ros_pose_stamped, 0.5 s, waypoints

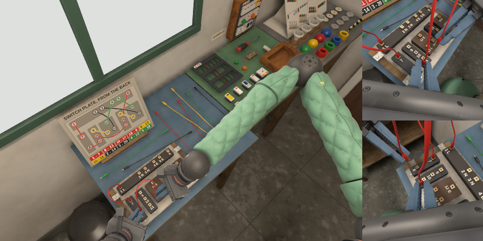R 612 140 130, 20 62 -76, 95 -31 0, 7. L 606 228 131, 33 -63 -70, -88 -47 0, 7. Base. Camera 394 246 1028, 38 -35 -86, -66 -75 2
right_pose: {position: {x: 0.6120, y: 0.1405, z: 0.1298}, orientation: {x: -0.759, y: -0.551, z: -0.281, w: 0.203}}
right_gripper: {position: 0.0074}
left_pose: {position: {x: 0.6057, y: 0.2280, z: 0.1312}, orientation: {x: 0.792, y: -0.474, z: 0.329, w: 0.198}}
left_gripper: {position: 0.0073}
base: {forward: 0.0000, left: 0.0000, turn_left: 0.000}

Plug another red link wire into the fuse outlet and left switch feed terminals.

right_pose: {position: {x: 0.6185, y: 0.1693, z: 0.0938}, orientation: {x: -0.788, y: -0.482, z: -0.326, w: 0.201}}
right_gripper: {position: 0.0001}
left_pose: {position: {x: 0.6192, y: 0.2375, z: 0.0932}, orientation: {x: 0.791, y: -0.476, z: 0.330, w: 0.197}}
left_gripper: {position: 0.0001}
base: {forward: 0.0000, left: 0.0001, turn_left: 0.001}
